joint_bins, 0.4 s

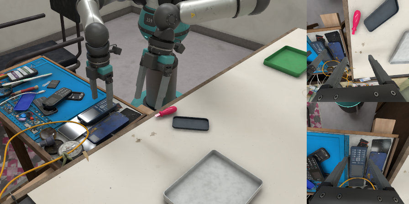R joints 98 -13 -104 47 -76 83 -120, 471 127 52, 6 -1 -100, 1 100 -1, 66. L joints -41 116 44 104 97 -68 33, 454 318 137, 35 1 -94, 1 100 1, 66. Torso joints 26. Camera 912 732 606, -60 -52 -61, -65 76 0

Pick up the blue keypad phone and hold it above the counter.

122 123 124 122 125 126 125 210 128 128 128 128 128 128 128 211 128
